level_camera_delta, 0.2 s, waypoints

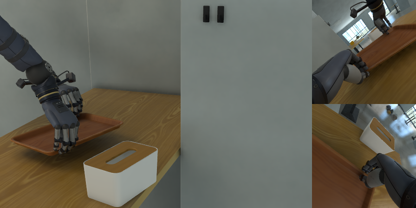R -262 484 1166, -12 99 3, 78 11 -62, 0, tips 15 39 123, 20 55 125, 5 53 125, -12 58 122, -27 52 109. L -298 482 1430, 35 87 -35, -62 50 61, 2, tips 16 -36 124, 20 -53 125, 3 -52 125, -12 -51 122, -28 -50 109. Camera 1291, 0 30 96, 100 2 0

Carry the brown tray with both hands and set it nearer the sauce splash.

R523500514499497499500t505534481i500479490m500491495r501490496l500500500 L514500514500496500498t504462479i499518491m502511495r501504498l500500500
